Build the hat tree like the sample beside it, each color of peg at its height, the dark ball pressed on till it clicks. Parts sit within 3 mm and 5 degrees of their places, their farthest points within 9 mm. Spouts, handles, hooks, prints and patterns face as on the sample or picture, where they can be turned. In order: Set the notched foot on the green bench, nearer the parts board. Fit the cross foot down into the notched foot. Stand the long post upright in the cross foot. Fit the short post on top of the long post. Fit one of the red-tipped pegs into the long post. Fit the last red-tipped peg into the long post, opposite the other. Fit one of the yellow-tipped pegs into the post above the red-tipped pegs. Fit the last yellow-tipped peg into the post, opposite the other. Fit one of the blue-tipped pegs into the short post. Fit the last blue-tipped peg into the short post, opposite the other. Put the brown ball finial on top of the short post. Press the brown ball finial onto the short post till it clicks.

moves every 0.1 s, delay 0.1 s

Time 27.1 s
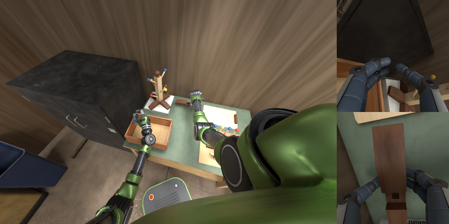C553 R559710424504599510467510406039t500473644i512529647m488529647e550647314 L443671370438523575541428556010t500514645i512487647m488487647e450662234

R487487437499512501500
R486492433499512501500
R483497431499511502500
R481501431499509502500
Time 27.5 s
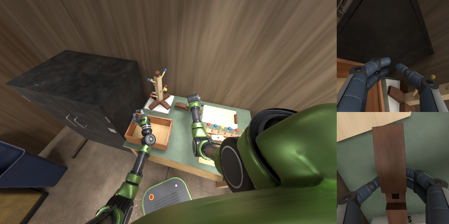C553 R555706404504600509455510411039t500473644i512529647m488529647e548657294 L444670370438523575541428556010t500514645i512487647m488487647e450662234

R479505432499508502500
R477508433500507503500
R478511436499506503500
R481514441499505503500
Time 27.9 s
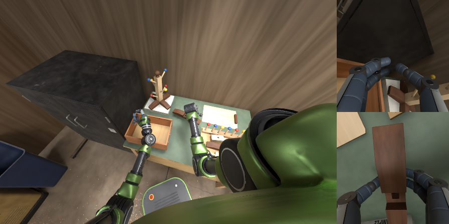C553 R548708381502600508446508416039t500473644i512529647m488529647e548662273 L444670370438523575541428556010t500514645i512487647m488487647e450662235

R485514452499504502500
R489514463499503502500
R493511476499502501500
R496508486
